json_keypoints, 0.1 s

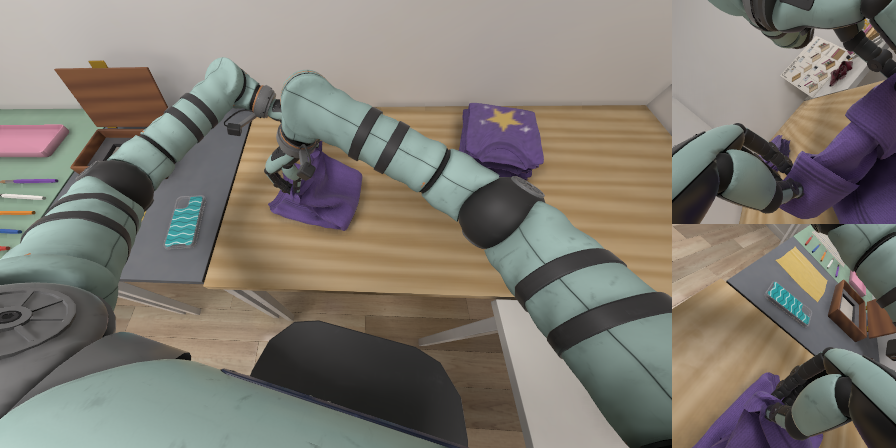R 422 200 121, 0 -22 -98, -2 98 -22, 1, tips 14 35 103, 18 48 105, 4 48 105. L 557 201 120, 1 -45 -90, -2 89 -45, 0, tips 14 -34 104, 18 -48 105, 1 -46 105. Base. Head 15 52. Camera 147 22 537, 45 15 -88, 25 -97 -4
{"right": {"points": [421.6, 226.4, 237.9, 422.1, 189.9, 123.2, 421.7, 210.1, 118.6], "thumb": [14.0, 34.6, 102.9], "index": [17.6, 48.1, 105.0], "middle": [4.4, 47.7, 104.7]}, "left": {"points": [555.7, 254.5, 227.9, 556.5, 210.2, 115.9, 556.9, 191.9, 125.0], "thumb": [13.8, -33.8, 104.1], "index": [18.1, -47.8, 105.3], "middle": [0.5, -45.9, 104.8]}, "base": [0.0, 0.0, 0.000], "head": [0.258, 0.914]}

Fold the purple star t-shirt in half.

{"right": {"points": [421.1, 238.0, 225.1, 421.7, 200.7, 110.6, 421.3, 220.2, 106.0], "thumb": [17.9, 65.7, 84.0], "index": [15.9, 25.0, 92.8], "middle": [4.3, 36.2, 98.7]}, "left": {"points": [555.6, 266.9, 214.2, 556.4, 220.2, 103.2, 556.8, 202.5, 112.5], "thumb": [18.5, -69.3, 82.1], "index": [15.7, -23.5, 92.1], "middle": [3.8, -34.3, 98.6]}}
